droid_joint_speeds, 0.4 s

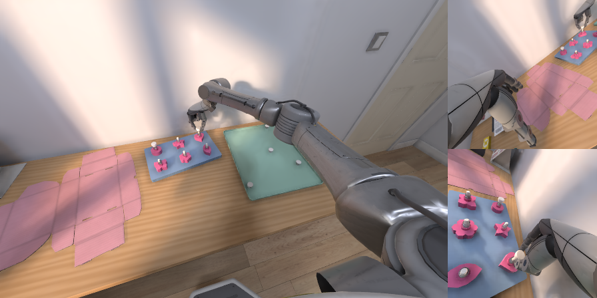R joints 72 30 -59 61 87 -57 -23, 808 -66 95, 0 0 -100, 49 87 0, 9, tips 15 32 134, 17 67 136, 7 48 68, -11 46 60. L joints -31 79 62 139 89 -86 33, 380 500 325, 0 0 -100, -100 0 0, 104, tips 9 10 133, 25 -112 135, 7 -113 135, -11 -113 131. Torso joints 655. Base. Head -15 44. Camera 134 -19 597, 69 -18 -70, -26 -97 0

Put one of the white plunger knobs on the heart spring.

[-0.02, -0.01, 0.00, -0.02, 0.00, 0.01, -0.03, 1.00, 0.000, 0.000, 0.000, 0.000, 0.000, 0.000, 0.000, 0.000, 0.000, 0.000, 0.000, 0.000, 0.00, 0.00, 0.00, 0.00, 0.00, 0.00, 0.00, 0.00, 0.000, 0.000, 0.000, 0.000, 0.000, 0.000, 0.000, 0.000, 0.000, 0.000, 0.000, 0.000, 0.000, 0.000, 0.000, 0.000, 0.00, 0.00]
